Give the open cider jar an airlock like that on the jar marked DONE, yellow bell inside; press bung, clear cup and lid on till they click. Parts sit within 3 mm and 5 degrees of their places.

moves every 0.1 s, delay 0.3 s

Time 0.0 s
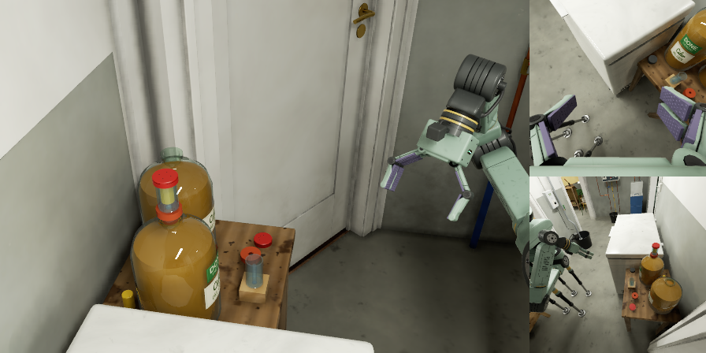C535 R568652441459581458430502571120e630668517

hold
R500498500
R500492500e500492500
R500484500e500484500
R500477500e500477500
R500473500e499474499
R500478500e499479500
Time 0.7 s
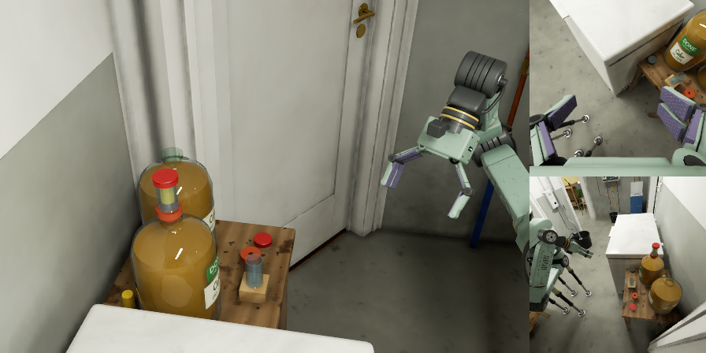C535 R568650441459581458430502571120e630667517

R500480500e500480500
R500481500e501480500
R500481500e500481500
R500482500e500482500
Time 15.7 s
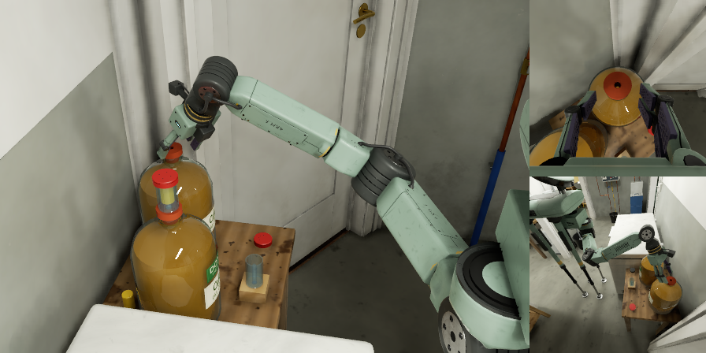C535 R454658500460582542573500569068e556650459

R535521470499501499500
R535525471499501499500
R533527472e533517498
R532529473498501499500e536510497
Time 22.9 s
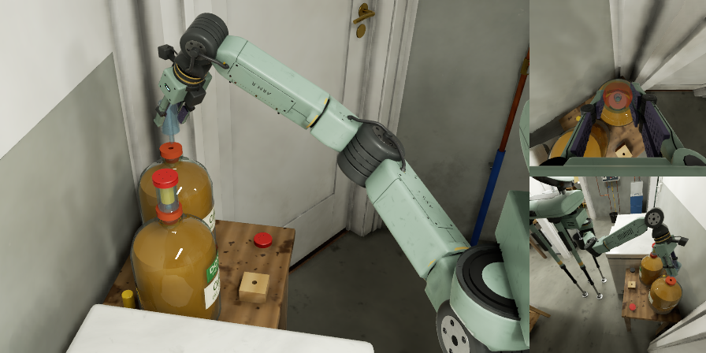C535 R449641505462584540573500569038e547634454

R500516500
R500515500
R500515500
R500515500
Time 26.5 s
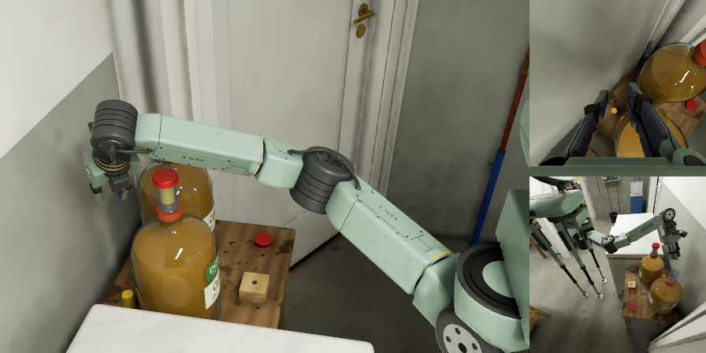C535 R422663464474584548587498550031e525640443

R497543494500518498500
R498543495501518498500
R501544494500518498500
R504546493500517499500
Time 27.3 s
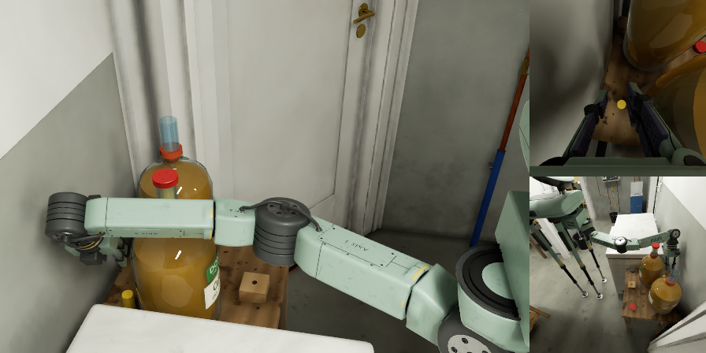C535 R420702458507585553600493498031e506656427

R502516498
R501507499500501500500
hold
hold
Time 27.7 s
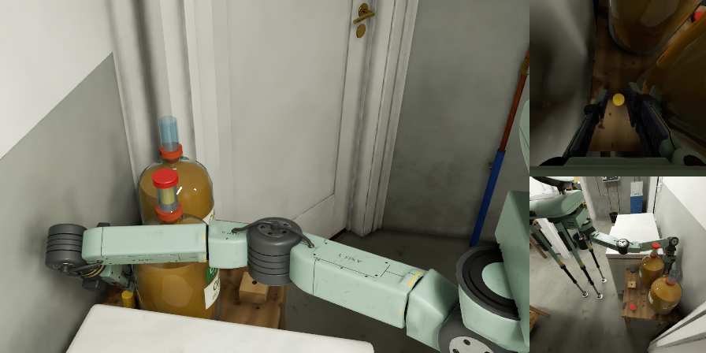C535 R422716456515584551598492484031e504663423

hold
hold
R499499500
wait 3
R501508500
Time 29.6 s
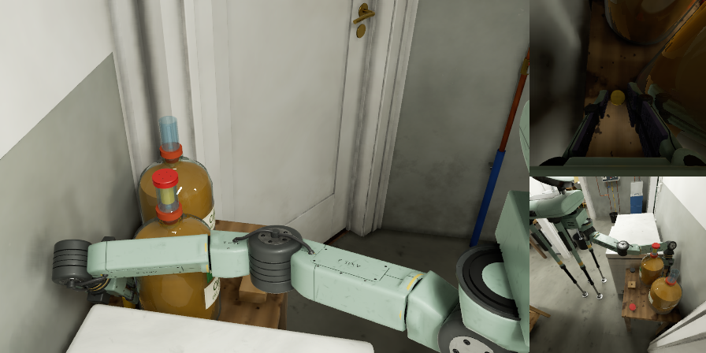C535 R423724456515585551598493483028e504668423

hold
hold
hold
R498492499500499499500
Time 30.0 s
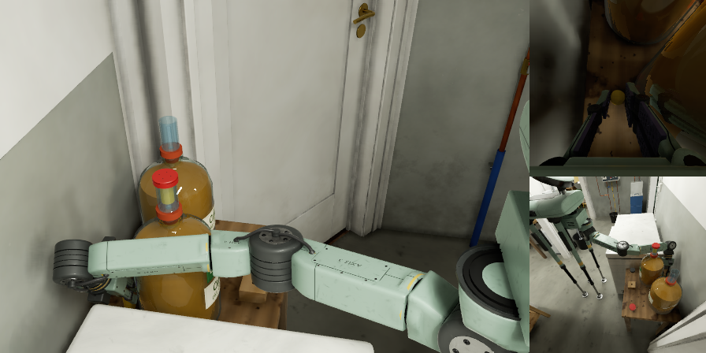C535 R424724456515585551598493483024e505668423

R496482498500497499500
R494472499500496500500
R494468502500495500500
R494463506500493500500
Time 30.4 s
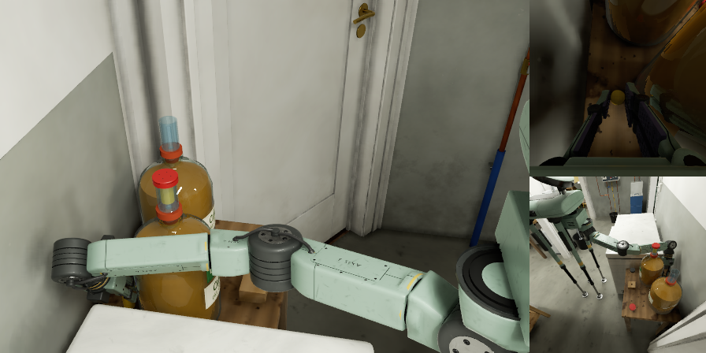C535 R423722456515585551598492484024e504667423

R496460510500491500500
R498458513500491500500
R499456515500489500500
R500455516500488500500e511482513
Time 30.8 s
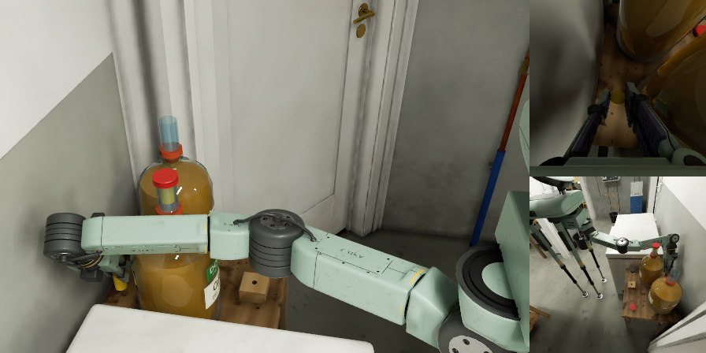C535 R420707457510585552599492493024e504660424

R501454516500487500500
R502454517500487500500
R503452518501486500500
R505452519500485501500
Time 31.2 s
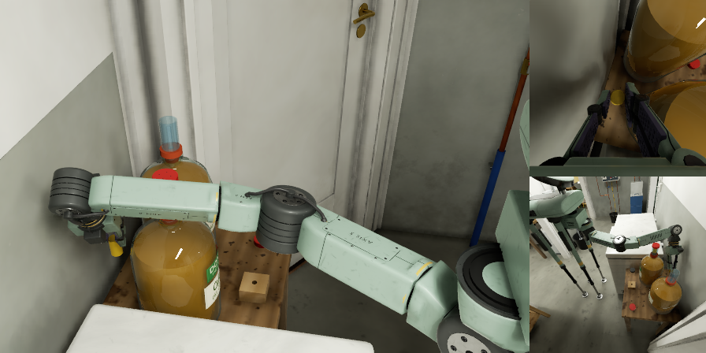C535 R420687464501585553599492510024e508651430

R506453519500485500500
R508454520500485500500
R510454521500485500500
R513455522500485500500
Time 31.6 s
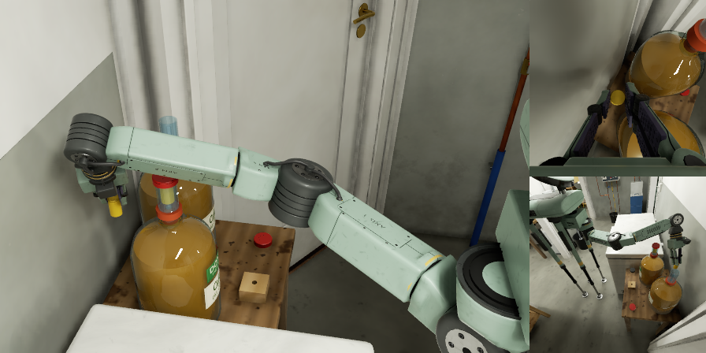C535 R422666472489584552595493532024e515641435

R515458522500486500500
R520460524500487501500
R525463525500487501500
R529468526500488500500
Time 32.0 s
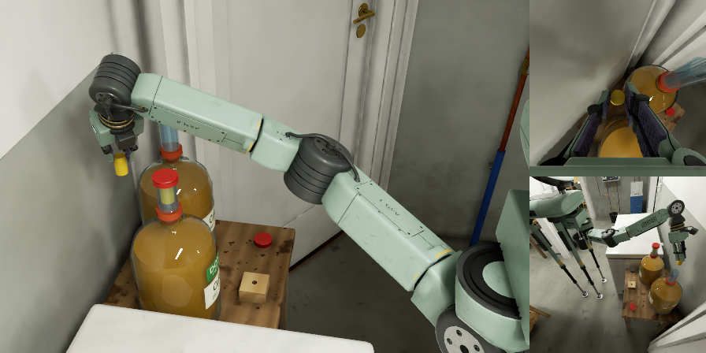C535 R427646481478585549585492553024e522632439

R533473526500489500500
R537480525500491500500
R537487522500492500500
R528494516500495500500
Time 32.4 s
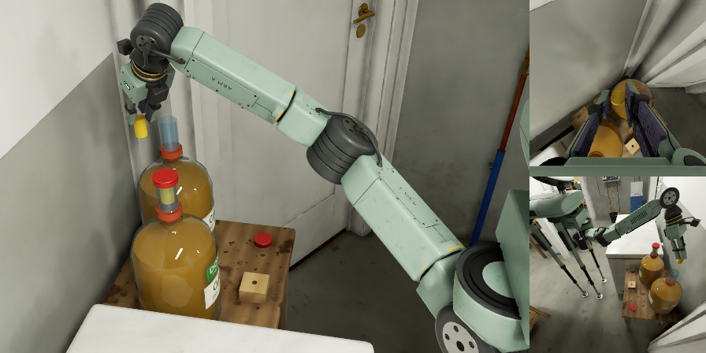C535 R439631492468585543573493568024e532625444

R519498510500497499500e514505507
R509500504
R503501502500500500500
hold
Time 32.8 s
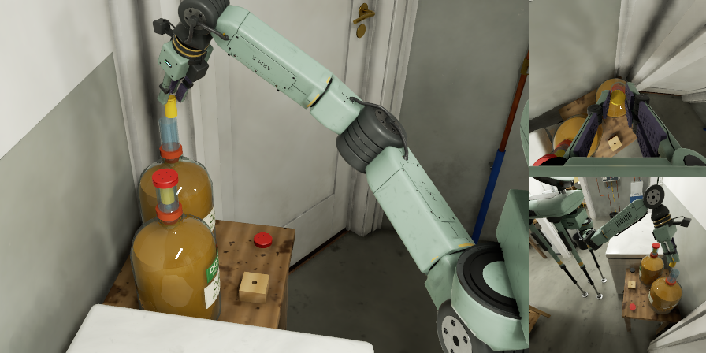C535 R453626500464584540566493575024e546624450

hold
R494500503
R488502507
R487505509
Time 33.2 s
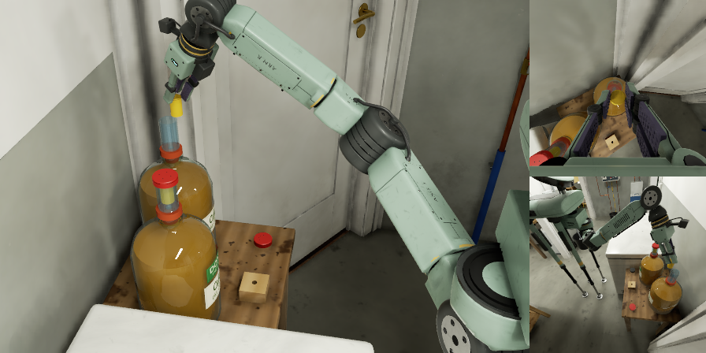C535 R454626501464584540565493575024e547625451

R489508509
R493510506
R496511503
R498514501
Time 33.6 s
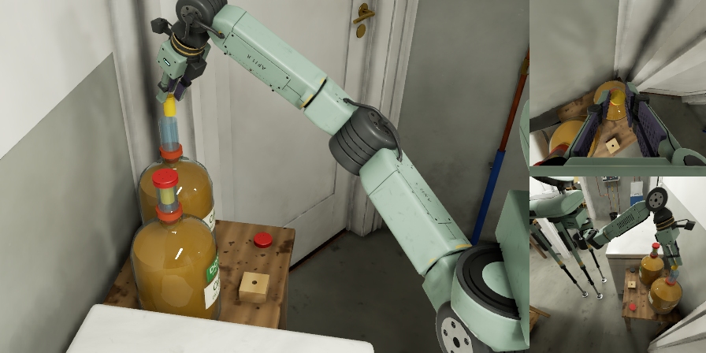C535 R450627504464585539565493575024e542624449

R500515500
R500515500
R500515500
R500510500
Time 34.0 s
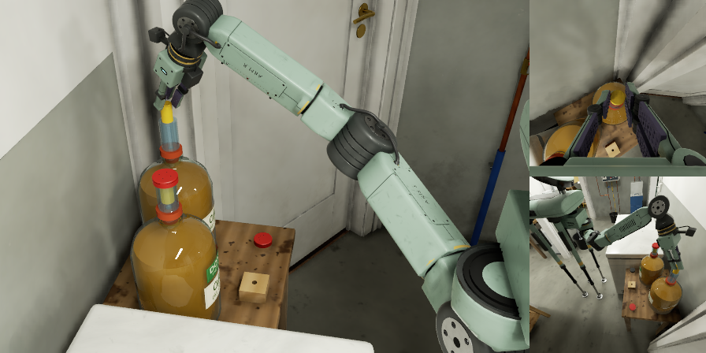C535 R448633505464584540565492575024e542627450

R500506500500500500512
R500502500
R500501500
hold
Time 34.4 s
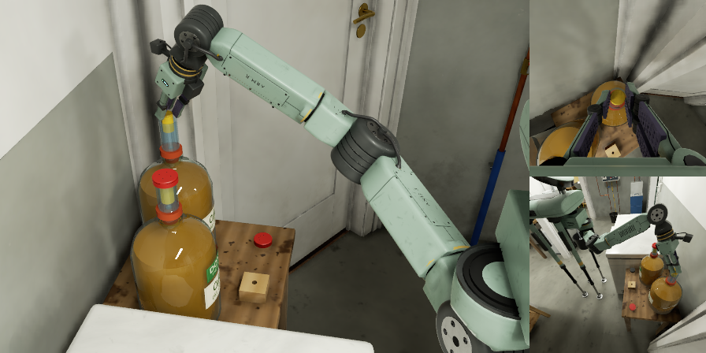C535 R448638505464584540565493575024e544631452

hold
hold
R507496495500500500532
R516495490
R528502487
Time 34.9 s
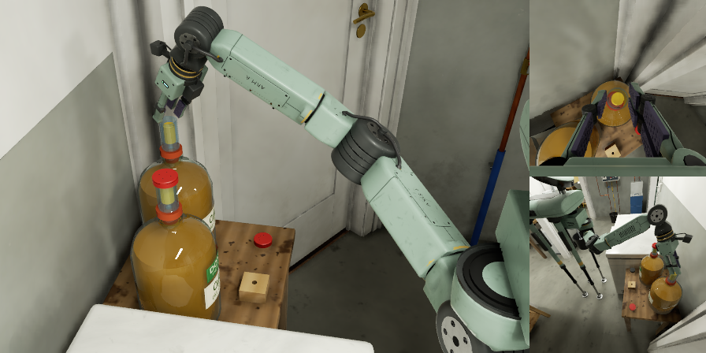C535 R448639505464584540565492575036e544631452

R535514486499501500500
R538526489498503500500
R538534493498504500500e540531512
R535539497498505500500e535533509
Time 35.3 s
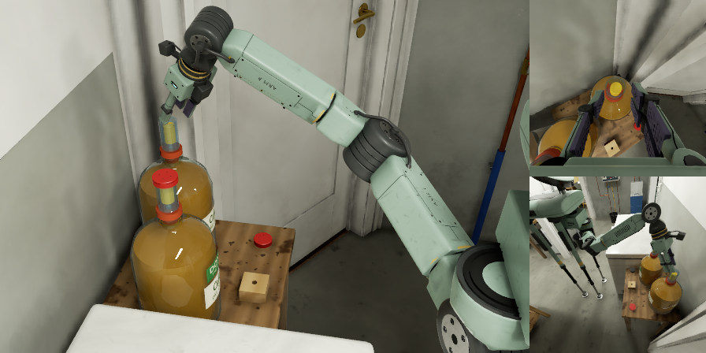C535 R455638501464584541565492575048e552633455

R533543499498506500500
R530544500498506500500
R528545502497506500500
R527546504498507500500
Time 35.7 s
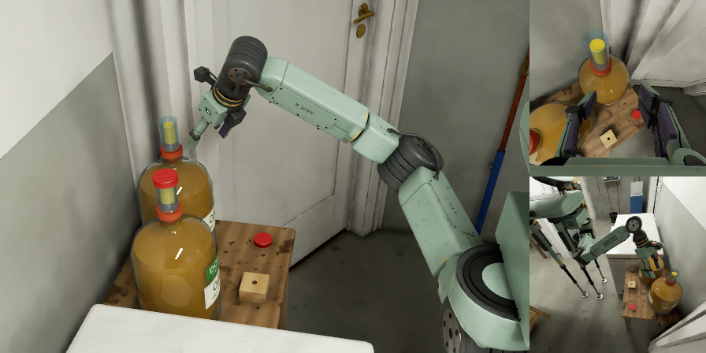C535 R471651498465584541570494571068e570645461

R525547504498507500500
R523548505498507500500
R521548506498507501500
R519548507498507501500
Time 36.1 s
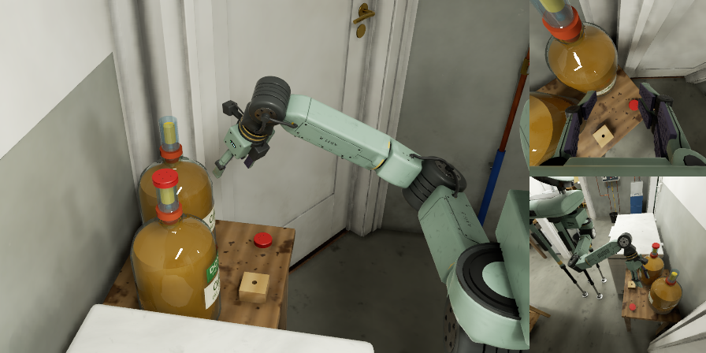C535 R484671499469585543576496564068e583659461

R518549509498506500500
R516548509499505500500
R515548510499505501500e512530488
R512548511499504501500
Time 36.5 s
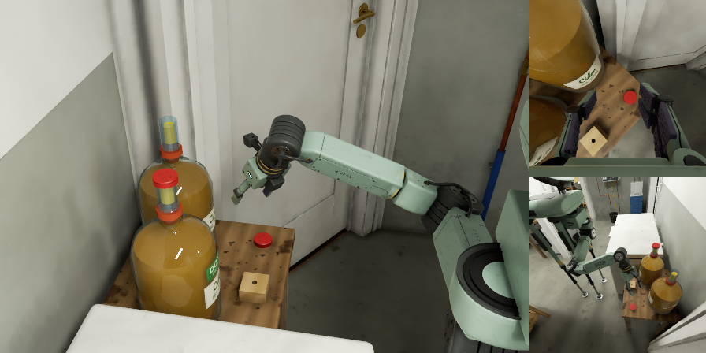C535 R493693501472586544583499556068e593673458

R509544511499503500500
R505533508500502500500
R502523506
R500510503
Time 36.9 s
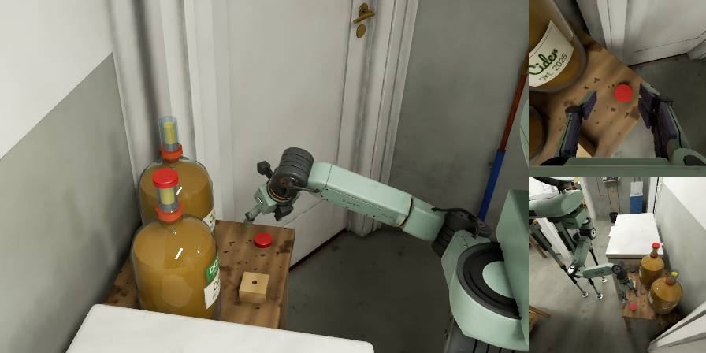C535 R500714506474586544587500550068e599685453

hold
hold
R499506502500500500496
R497513505
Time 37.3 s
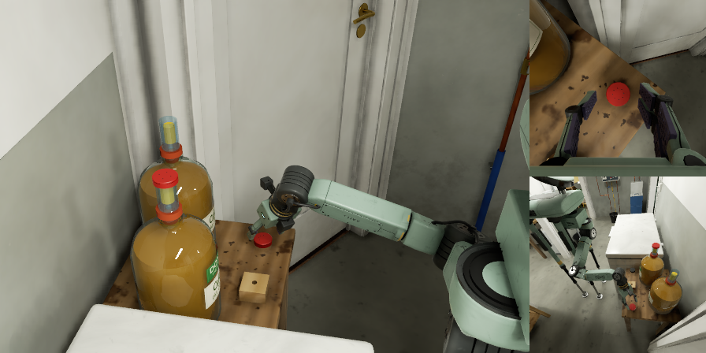C535 R501725508475586544588501548068e599690450

R497515505
R498512504500500499460
R498507502501500500460
R499503501501500500460
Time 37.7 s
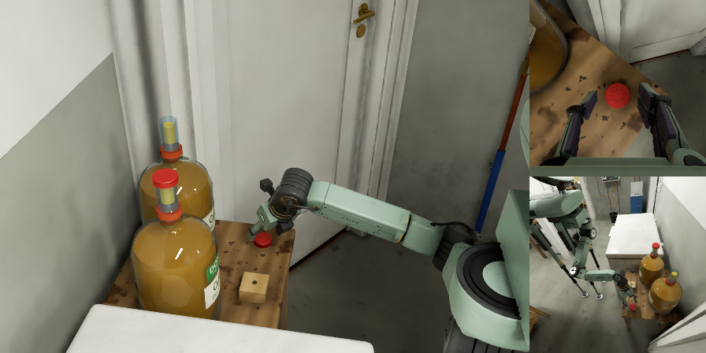C535 R500727509475586544588500548064e599691450

R500501500500500500460
R500500500500500500460
R500500500500500500490
R500500500500500500490
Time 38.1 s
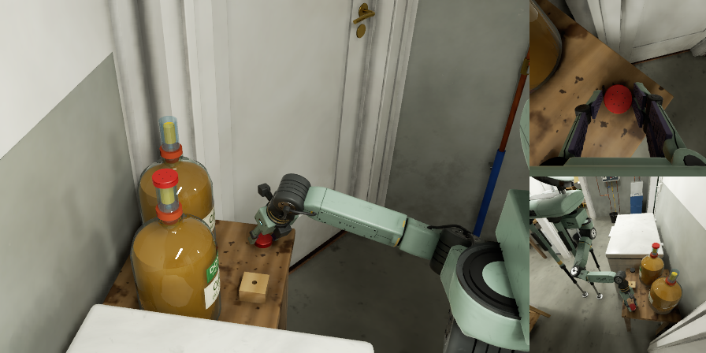C535 R500731511475586545588500548047e598692450

R500500500500500500490
hold
hold
hold
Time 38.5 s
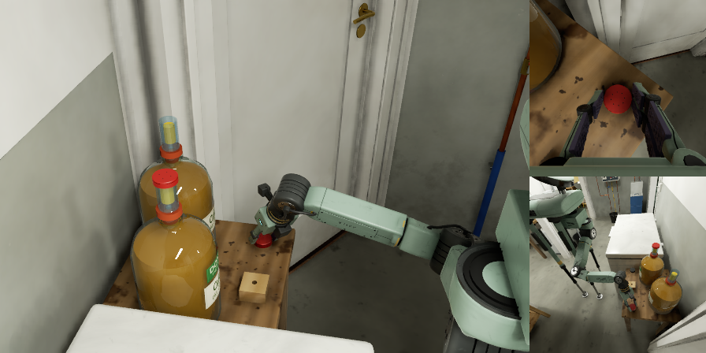C535 R500731511475586545588500548046e598692450

R500490500
R499478499
R496464498
R493454497499499500500
R491449496499498500500
R489447495500497500500
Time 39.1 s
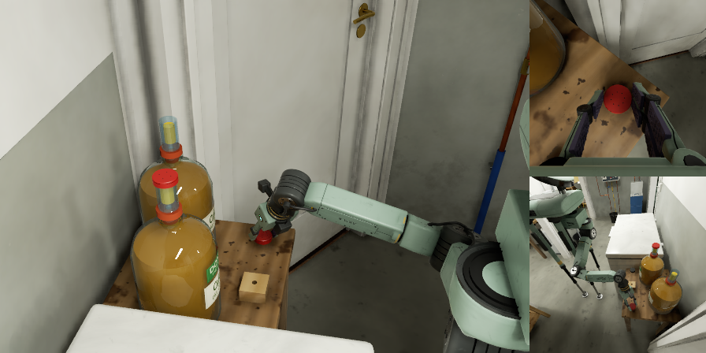C535 R499726510475586545588500548046e598690451

R487447495500496500500
R486447495500496500500
R486448494500496500500
R485448493500495500500
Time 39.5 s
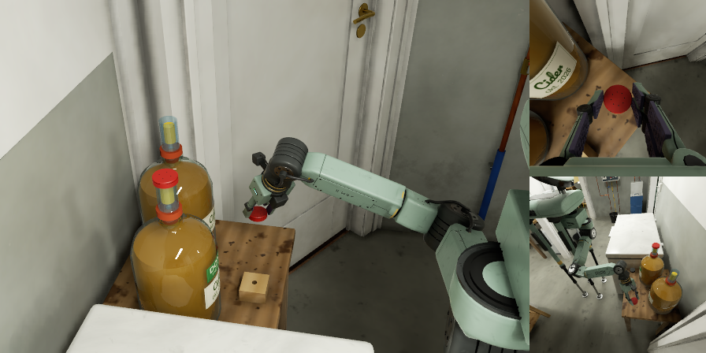C535 R496705509474586544586500551046e594679456

R484449493500495500500
R482449493500495500500
R481449493500495500500
R479449492500495500500
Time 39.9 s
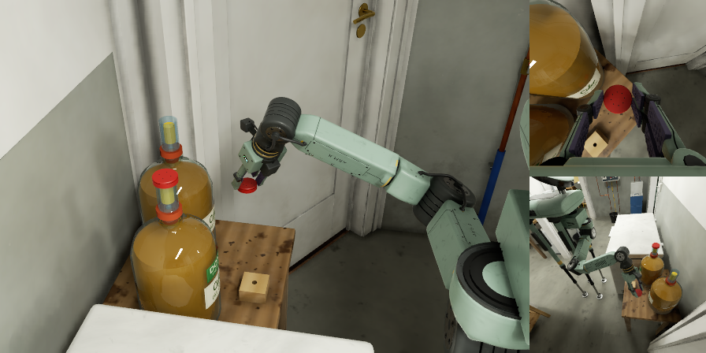C535 R489681506471586542583500556046e587665460

R477451492501496500500
R476454492501496500500
R471454491500496501500e467470493
R467459491500497501500e463472490
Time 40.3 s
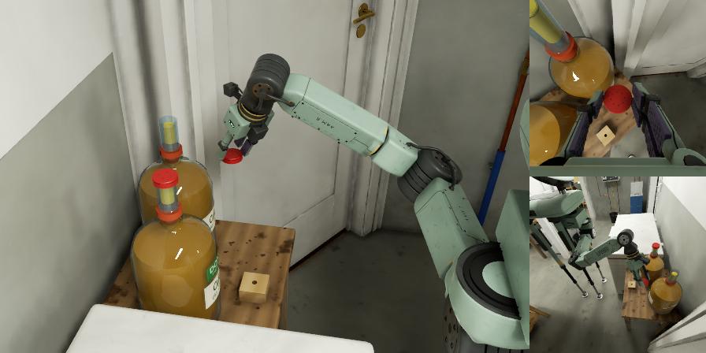C535 R481659503468587539578500563046e577650461

R461468494501497500500e459474487
R459477498
R468489504
R478497508501500501500
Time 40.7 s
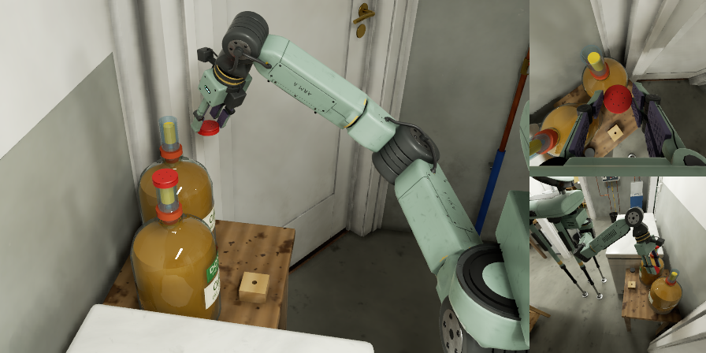C535 R468639499466587537574501567046e562636458

R489500507
hold
hold
hold
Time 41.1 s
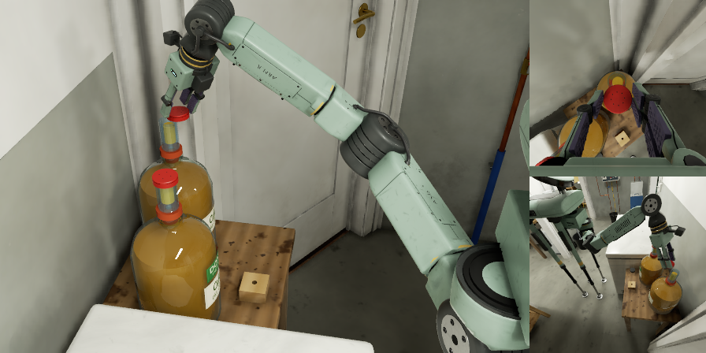C535 R454633500466587536573500568046e547629453

hold
hold
R495501505
R491502509
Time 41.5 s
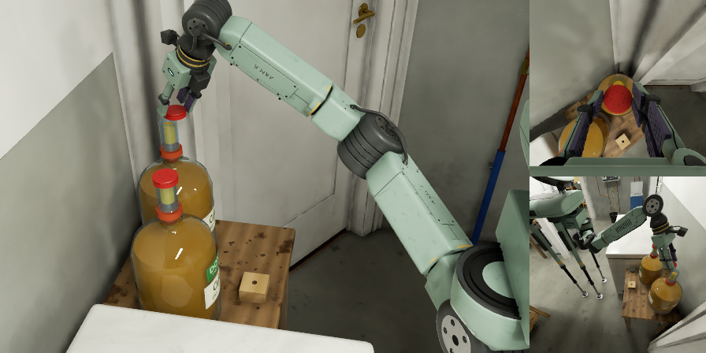C535 R453633501465586537573500568046e547628452

R489505511
R490508510
R493510507
R496512504
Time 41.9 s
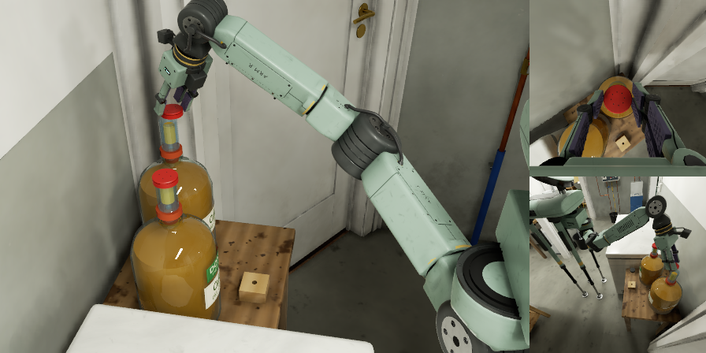C535 R451633503465586537573501568046e544628451

R499514501
R500514500
R500513500
R500509500
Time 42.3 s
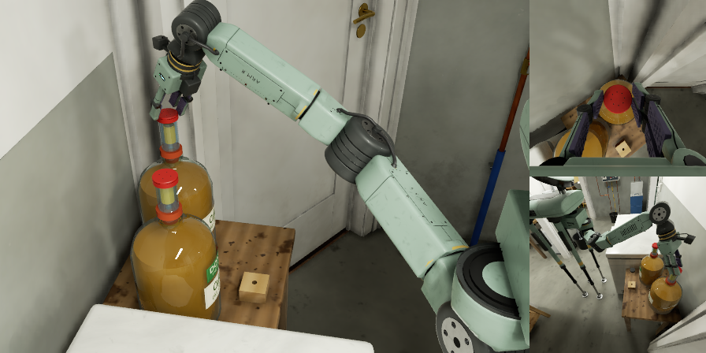C535 R448638506465586537573500568046e541629450

R500507501
R500503501
R500501501
R500499500
